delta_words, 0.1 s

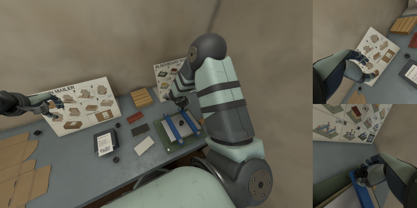R 178 588 425, 0 100 0, 64 0 77, 30, tips 8 15 104, 19 58 105, 6 58 105, -8 36 47. L -391 346 227, 0 100 1, 23 1 -97, 36, tips 12 -15 104, 20 -63 105, 6 -63 105, -8 -34 55. Base. Head -23 53. Camera 695, 0 80 61, 100 0 0

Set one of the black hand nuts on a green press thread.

R right 0 tipaway 0 open 11t503495500i500508501m500510500r500499503 L right 0 close 1t500500500m500500500r500500500
